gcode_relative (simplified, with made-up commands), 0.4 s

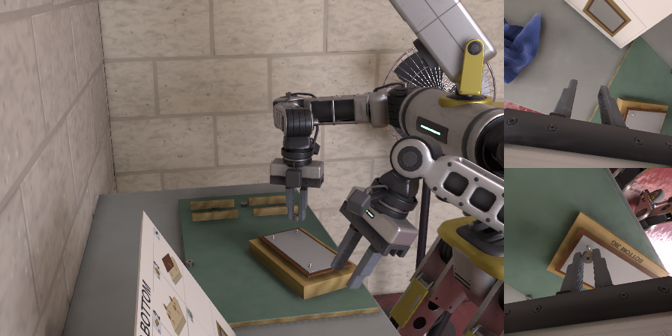R 361 -112 99, 0 1 -100, -87 49 0, 15. L 404 281 165, 39 -17 -90, 23 -93 28, 33. Base. Camera 718 1004 585, -21 -93 -31, -97 23 -2

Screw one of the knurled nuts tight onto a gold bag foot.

T1 G91 G1 X1.1 Y0.1 Z-7.3 A-0.1 B0.1 C0.4 S0.0
